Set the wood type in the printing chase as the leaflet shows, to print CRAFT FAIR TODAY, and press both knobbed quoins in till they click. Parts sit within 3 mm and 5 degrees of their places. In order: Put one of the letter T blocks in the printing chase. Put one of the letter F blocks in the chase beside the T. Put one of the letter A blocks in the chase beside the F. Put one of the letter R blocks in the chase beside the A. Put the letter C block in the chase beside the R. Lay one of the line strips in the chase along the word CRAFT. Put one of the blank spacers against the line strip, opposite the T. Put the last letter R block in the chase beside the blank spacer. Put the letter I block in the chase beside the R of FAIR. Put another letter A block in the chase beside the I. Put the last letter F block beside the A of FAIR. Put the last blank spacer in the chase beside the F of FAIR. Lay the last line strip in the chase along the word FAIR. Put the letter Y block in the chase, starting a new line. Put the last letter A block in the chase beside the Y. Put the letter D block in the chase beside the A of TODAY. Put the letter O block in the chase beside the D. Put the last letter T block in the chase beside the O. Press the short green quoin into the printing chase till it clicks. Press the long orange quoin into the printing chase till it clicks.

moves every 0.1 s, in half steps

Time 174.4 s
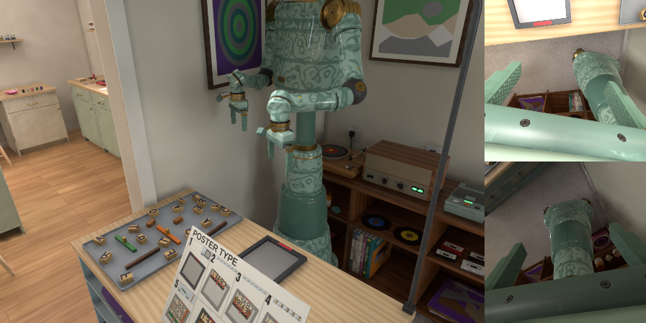C525 R492633630501600500457500590110e527589692 L528633527499600500458500591110e596576552

hold
L498500514
L497500533
L492500555
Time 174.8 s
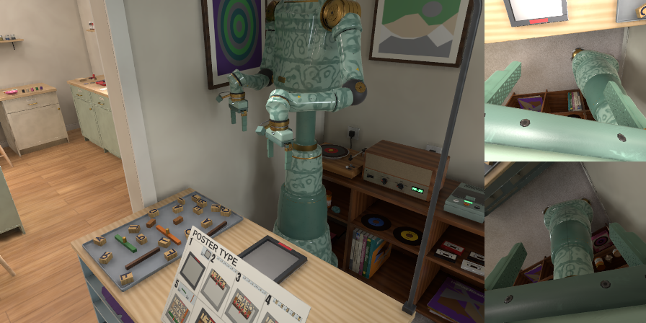C525 R492633630501600500457500590110e527589692 L527633532499600500458500591110e597577553

R501498502 L488498578
L486498588
L487500589
L488502591e492524538
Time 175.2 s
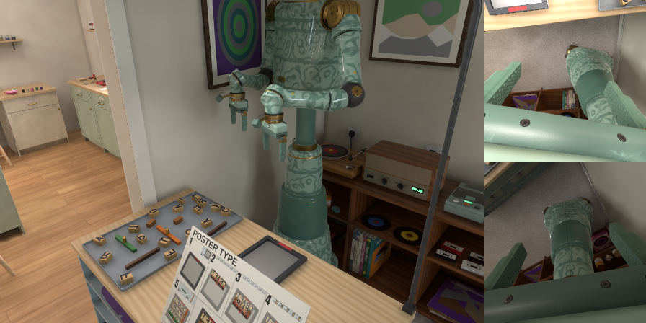C525 R492633630501600500457500590110e527589692 L524632551499600499458500591110e597581559

L487502589
L486500588
L488498587
L490500574
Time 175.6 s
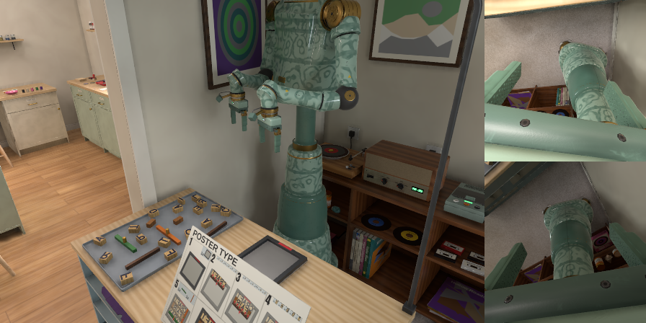C525 R492633630501600500457500590110e527589692 L521632570499600500458500591110e594586567

L492500555
L495500534
L496500515
L498500505
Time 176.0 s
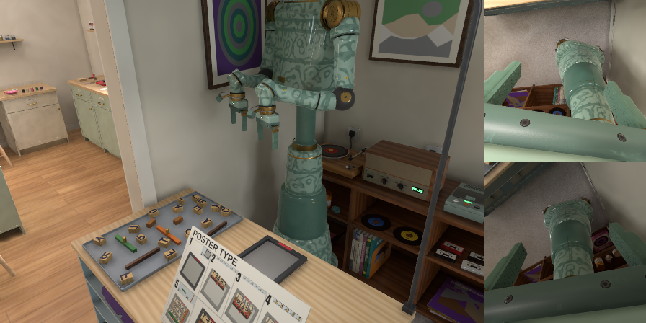C525 R492633630501600500457500590110e527589692 L520633576499600500458500591110e592587571

L501500502
hold
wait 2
Re491498505
Re481498512
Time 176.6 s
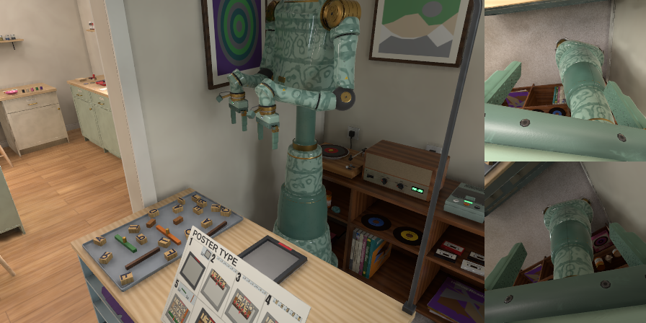C525 R492633630501600500457500590110e526589692 L520633576499600500458499591110e593587571

hold
hold
hold
hold
B500500501
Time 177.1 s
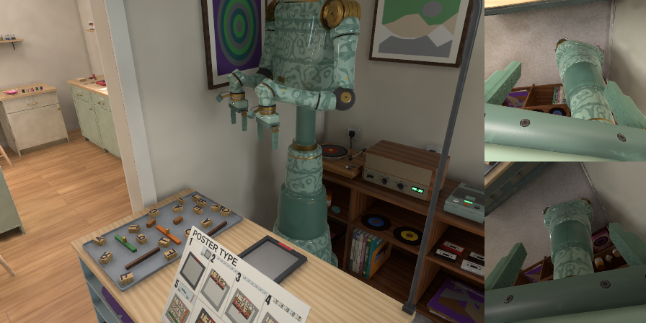C525 R492633630501600500457500590110e524589693 L520633576499600500458500591110e593587571

B501500506
B503499515
B504499524
B506499532
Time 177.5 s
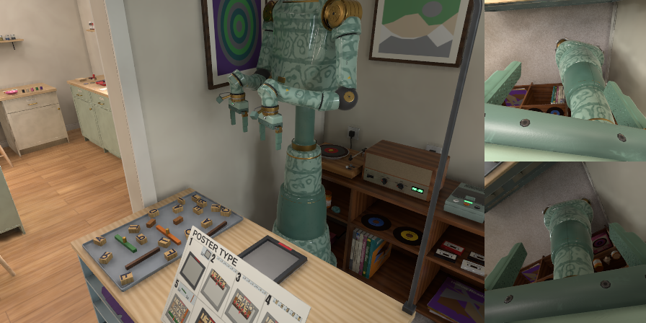C525 R492633625501600500452500588110e522589691 L524633573499600500453500588110e595587572

B507498541
B508498549
B510498556
B512498563
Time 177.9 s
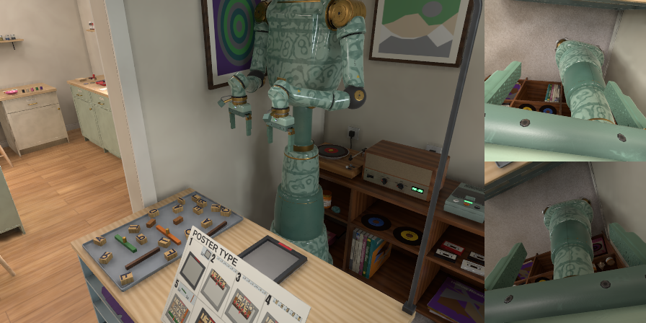C525 R495633612501600500439500579110e514589682 L534633566499600500440500580110e604587575

B512498568
B513498572
B514498576
B514497579
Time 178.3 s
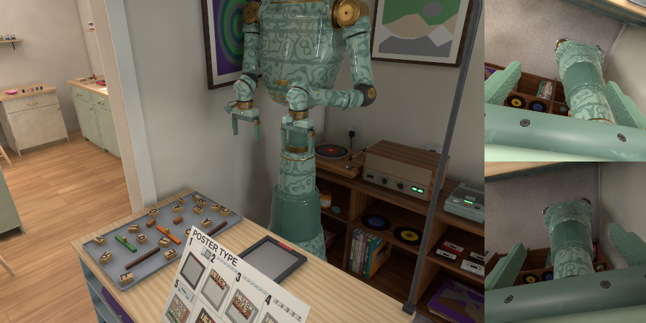C525 R501633593501600501423500563110e504589666 L550633557499600500423499564110e616587581

B514497580
B514498580
B514498579
B514497577
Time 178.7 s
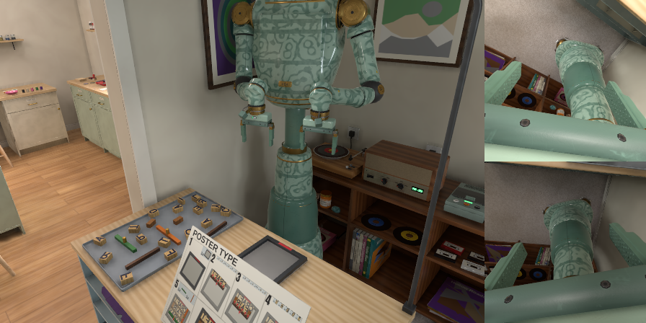C525 R513633576501600501410500543110e498589647 L569633552499600500410499544110e627587592

B513497575
B512498570
B512498565
B511498558
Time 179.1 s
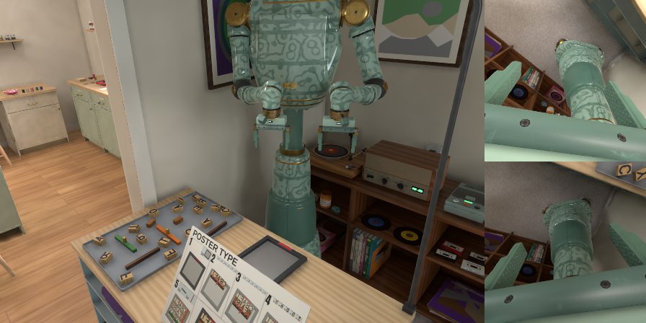C525 R526633563500600501403500523110e497589630 L586633552499600499403499524110e634587604

B509498552
B508498545
B507499537
B505499528
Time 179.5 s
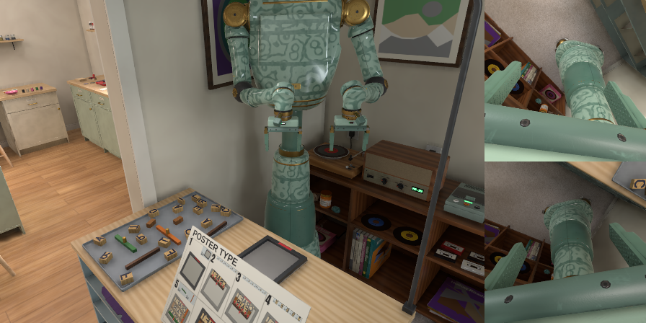C525 R536633557500600501401500510110e498589618 L596633553499600499401499511110e638587612

B503499519
B502500509
B501499505
B500498511
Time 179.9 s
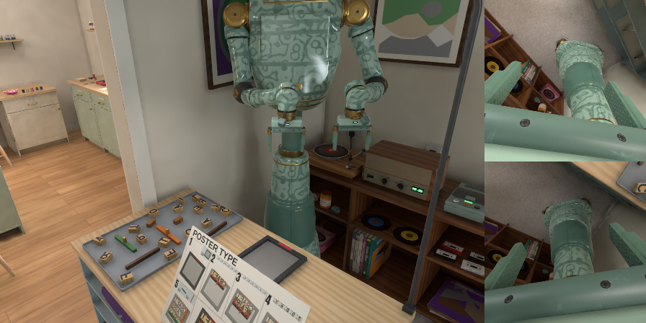C525 R538633556500600501400500507110e499589615 L599633554499600499400499508110e639587614

B501497522
B503496533
B504494544
B504493553
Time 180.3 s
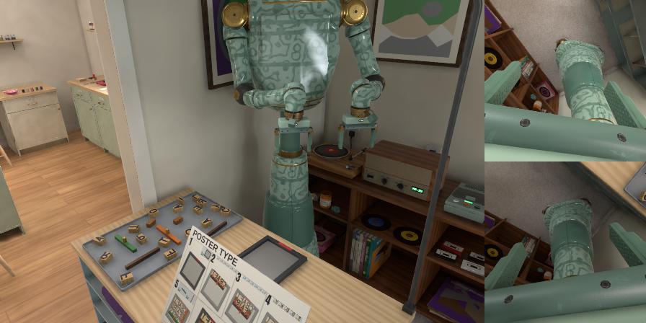C525 R546633553500600501400500495110e499589609 L606633559499600499400499496110e639587622

B505492560
B505490567
B505490572
B506490575
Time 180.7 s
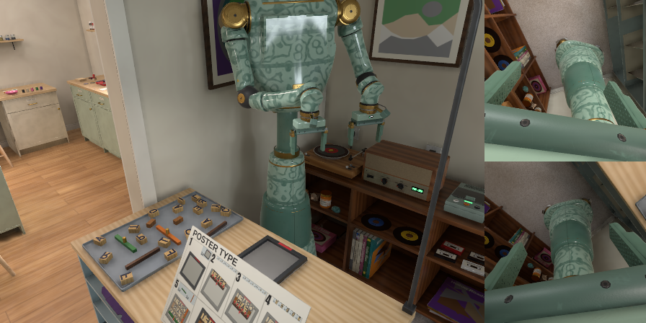C525 R559633551500600501403500475110e503589596 L617633569500600499403500475110e637587637

B507490577
B507490577
B506490574
B505490570
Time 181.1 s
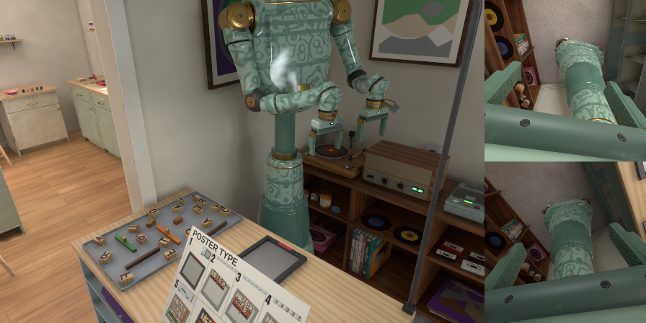C525 R576633552500600501412500453110e510589583 L628633583500600499411499454110e631587654

B505491565
B505492558
B504493550
B503494541
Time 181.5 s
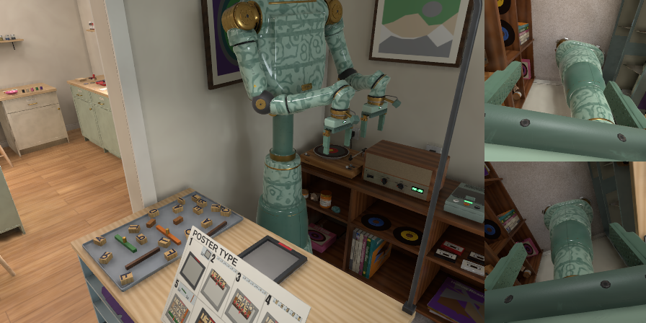C525 R587633555500600501421500439110e517589574 L633633595500600499420499439110e623587665

B502496530
B502498518
B501499508
hold
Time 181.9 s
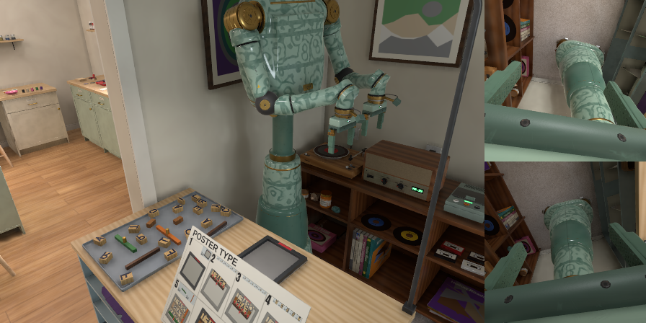C525 R590633557500600501424500435110e520589571 L634633598500600499423499436110e620587669

hold
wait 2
R500500500500502500500
R497502496502504498500
R496506491505510497500
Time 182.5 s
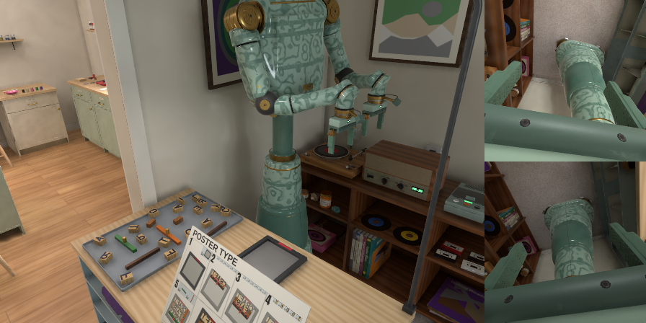C525 R589634556500600501423501436110e520589571 L634633598500600499423499436110e620587669

R493510485509514494500
R492512479511520492500
R490514471511526492500e483504497
R488516464512530489500e479504498
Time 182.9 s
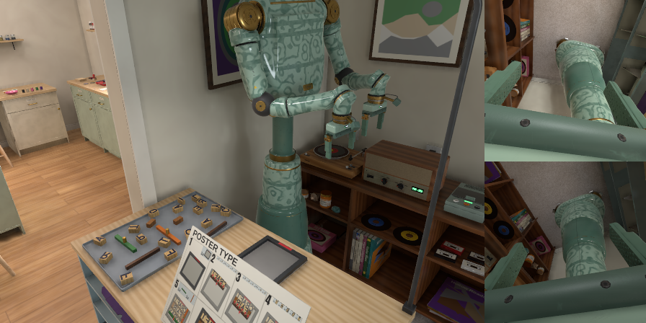C525 R588636551506599508414509449110e517589570 L634633598500600499423500436110e620587669

R485516456513536485500e472504493
R481516445513542483500e468504492
R475516430512546481500e465504491
R468514415510550478500e459504490
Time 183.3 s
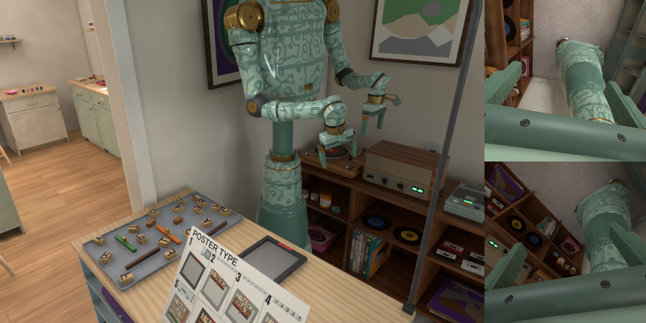C525 R584640539522597514405524480110e510590568 L634633598500600499423499436110e620587669

R461508400507556476500e455504489
R448504384505560473500e451502490
R432496365500564471500
R411486347494570469500
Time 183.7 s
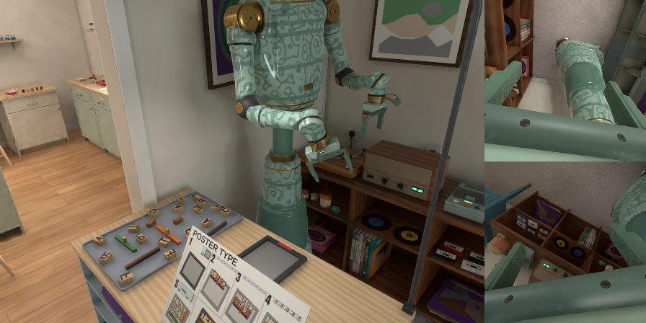C525 R573641514545589503413543523110e500590565 L634633598500600499423499436110e620587669

R388474333487574468500
R360458323479576468500
R330436316473578467500
R303416316465580466500
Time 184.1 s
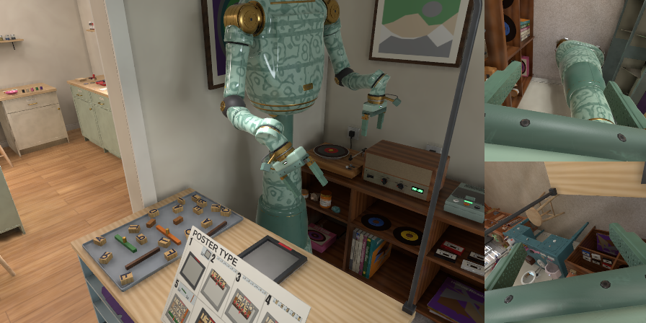C525 R544631475556574462451566556110e486589563 L634633598500600499423499436110e620587669

R295404328457578470500
R312406351452572475500e474490485
R335418374453566479500e496492480
R355434399454562483500e516496476
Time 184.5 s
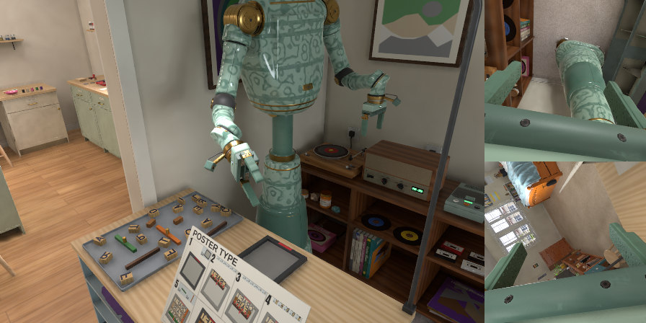C525 R503612441535543417497589545110e480586559 L634633598500600499423500436110e620587669

R359446421454562487500e527496474
R358456443459564490500e531496473
R356464466462564494500
R359472490464564495500
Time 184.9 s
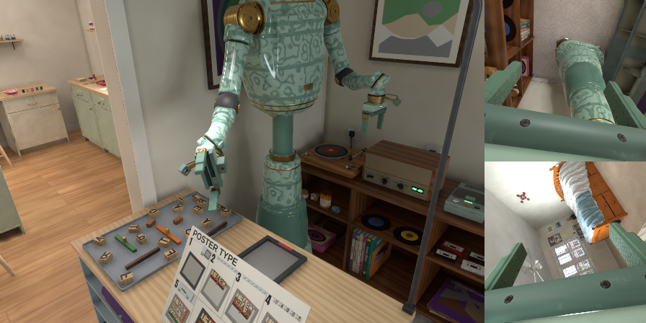C525 R471601427494512401518598510110e483584553 L634633598500600499423500436110e620587669

R366484513469566496500
R378496531473568497500
R392502542476570495500e536480458
R410510547482576483500e541468443
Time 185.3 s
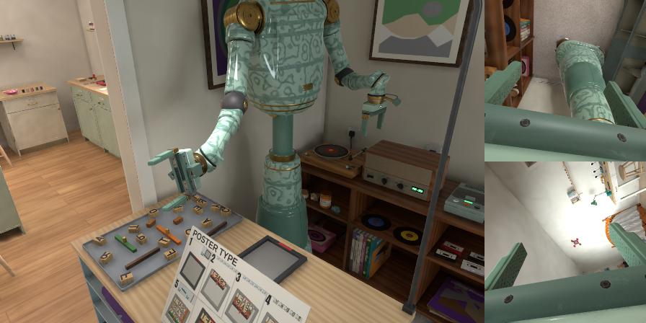C525 R442599433447492416519596479110e491582546 L634633598500600499423500436110e620587669

R436522538491576467500
R477536519501564453500
R519542502506552442500
R556544493511542434500
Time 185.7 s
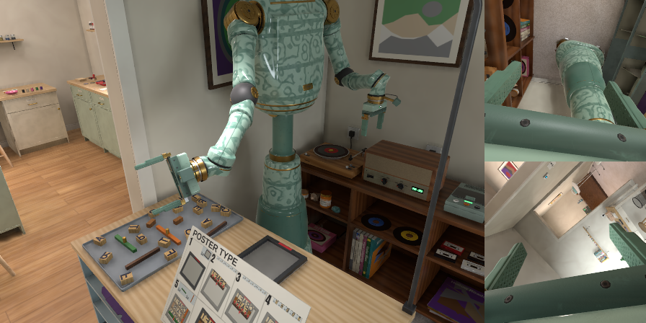C525 R434606438414514451535587464110e500569529 L634633598500600499423500436110e620587669

R577536486513534432500
R557512490511532432500
R503484505506536440500
R452472526504540450500e467426460
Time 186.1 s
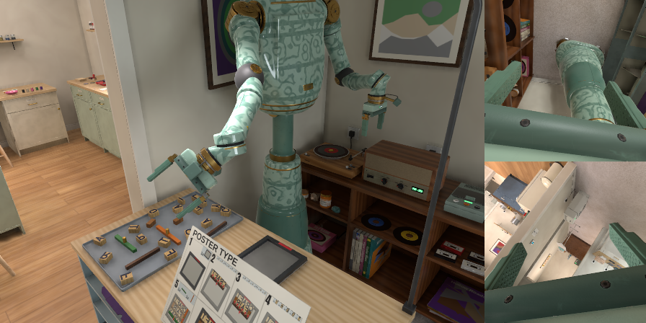C525 R444609437422558476562565456110e503552517 L634633598500600499423499436110e620587669

R427476543505540456500e453434469
R433486551504536458500e452448477
R451496551502532459500e456454483
R471502547502528459500e455456489
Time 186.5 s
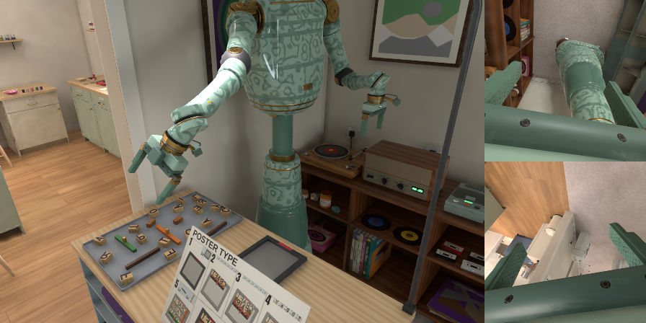C525 R430607447441581497566545440110e493540511 L634633598500600499423500436110e620587669

R486506542502522459500e456462493
R497508535500518459500e460468496
R506510529498516462500e465472499
R513508524499512465500e467474501
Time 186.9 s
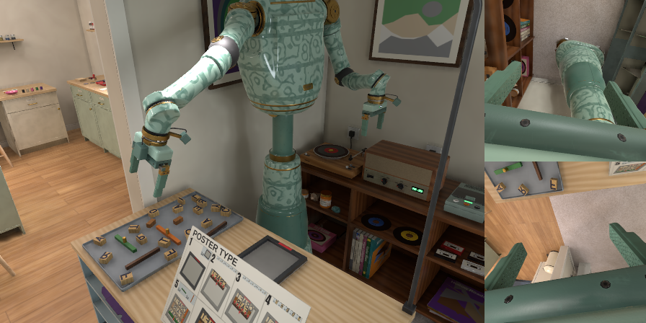C525 R429609455469595503567524430110e485532510 L634633598500600499423500436110e620587669

R518506517497510468500e470478502
R519504512496508470500e476484503
R520502510497506474500e480486502
R518502507498504480500e482490504
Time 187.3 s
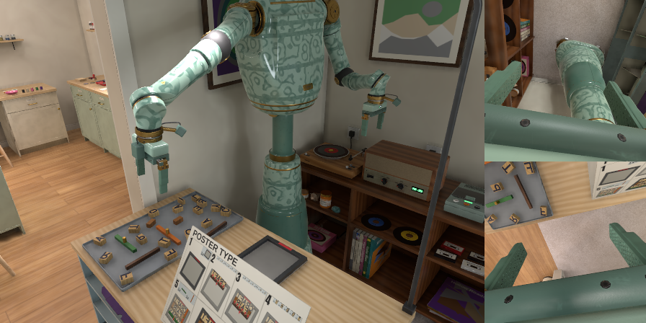C525 R433610458491600502566508425110e479528511 L634633598500600499423500436110e620587669

R513500503497504484500e486490503
R511500502498502488500
R507498503498502492500
hold
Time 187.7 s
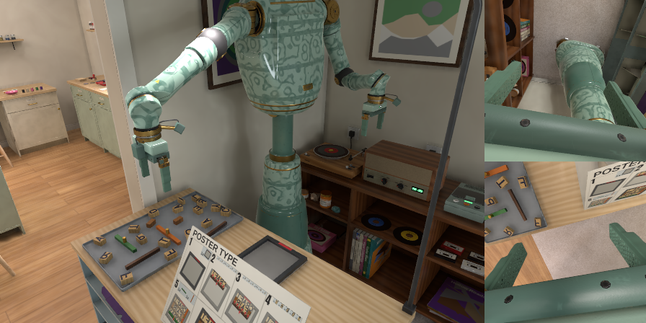C525 R436610459500600500565500424110e477527511 L634633598500600499423500436110e620587669

R502500500500500500500
R500500500
hold
R498498502500500500460
